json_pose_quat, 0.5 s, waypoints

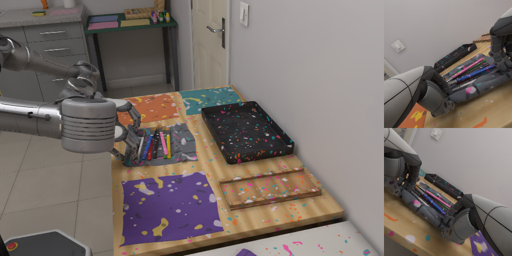R 491 -83 829, 31 7 -95, 95 0 31, 13, tips 16 36 134, 24 65 135, 7 65 135, -11 66 131. L 516 75 831, 30 -7 -95, -95 0 -30, 13, tips 16 -36 134, 25 -65 135, 6 -65 135, -11 -66 131. Base. Camera 524 -1008 1427, 17 85 -49, 97 -22 -4
{"right": {"position": [0.491, -0.083, 0.829], "rotation": [0.087, 0.693, 0.703, 0.136], "gripper": 0.013, "thumb": [0.016, 0.036, 0.134], "index": [0.024, 0.065, 0.135], "middle": [0.007, 0.065, 0.135], "ring": [-0.011, 0.066, 0.131]}, "left": {"position": [0.516, 0.075, 0.831], "rotation": [0.083, -0.693, 0.703, -0.135], "gripper": 0.013, "thumb": [0.016, -0.036, 0.134], "index": [0.025, -0.065, 0.135], "middle": [0.006, -0.065, 0.135], "ring": [-0.011, -0.066, 0.131]}, "base": [0.000, 0.000, 0.000]}

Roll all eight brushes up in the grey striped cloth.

{"right": {"position": [0.488, -0.083, 0.833], "gripper": 0.022, "thumb": [0.015, 0.030, 0.134], "index": [0.024, 0.071, 0.135], "middle": [0.007, 0.071, 0.135], "ring": [-0.011, 0.072, 0.131]}, "left": {"position": [0.512, 0.075, 0.834], "gripper": 0.024, "thumb": [0.015, -0.029, 0.134], "index": [0.025, -0.071, 0.135], "middle": [0.006, -0.071, 0.135], "ring": [-0.011, -0.073, 0.131]}}
